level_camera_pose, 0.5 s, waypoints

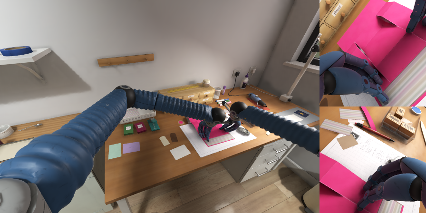R 433 654 666, -41 90 17, 90 35 27, 18, tips 15 24 144, 23 58 142, 6 57 141, -10 58 136. L 294 659 587, 4 98 -20, 18 -21 -96, 18, tips 15 -24 145, 23 -57 141, 6 -57 141, -10 -60 137. Camera 677, -1 57 82, 100 2 0
R608663416459590517590535527018t500500500i500500500m500500500r500500500 L574665397504598480518479404018t500500500i500500500m500500500r500500500

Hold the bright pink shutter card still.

R608665416459590517589536528021t500499499m500506503r499505502 L574666394504598479518479404023i501494503m501496502
